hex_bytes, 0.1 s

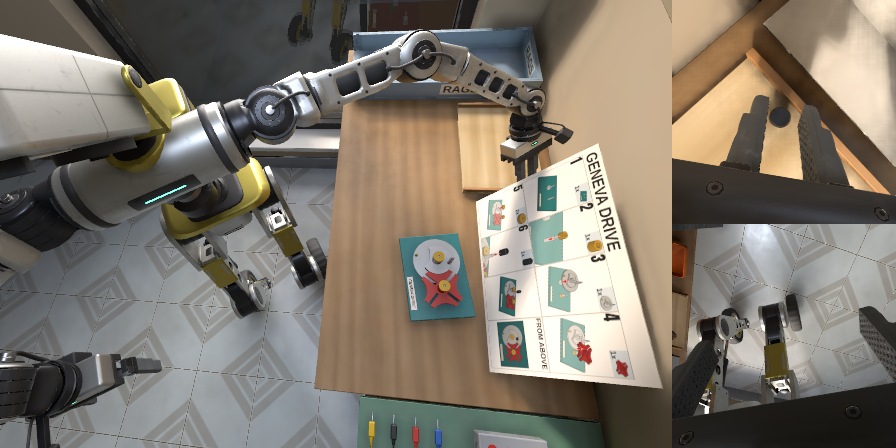R -434 589 -34, 0 100 0, -91 0 -42, 110. L 418 775 438, 27 85 -46, -87 0 -50, 25. Base. Camera 824, -9 92 39, 99 10 0

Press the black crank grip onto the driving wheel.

8008008008008008000007EB802822800800800C69800800800
